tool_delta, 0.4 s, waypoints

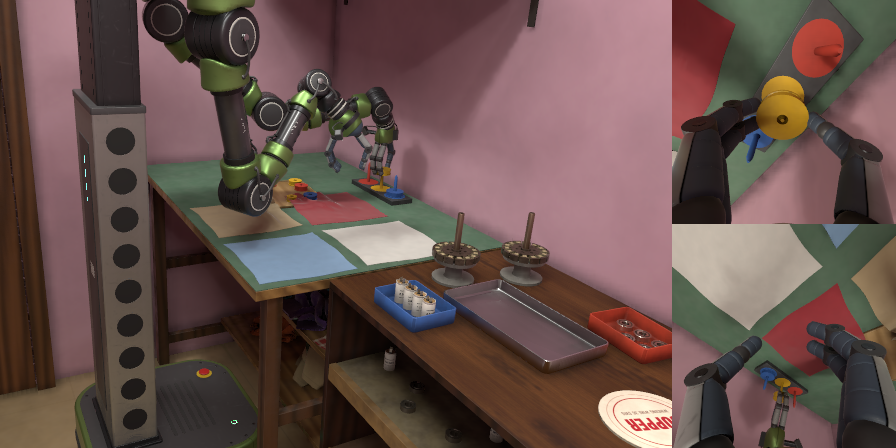R 66 462 1715, 17 98 12, -97 15 17, 49, tips 0 -34 145, 12 33 146, -12 33 146. L 188 560 2060, 0 100 0, 51 0 86, 48, tips 0 32 145, 12 -33 146, -12 -32 146. Base. Camera 1445, 2 35 94, 100 -6 0

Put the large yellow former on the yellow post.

R500500500500500500501t500500500i500501500m500501500 L499500511500500500485t500488497i500511498m500511498 B500500500
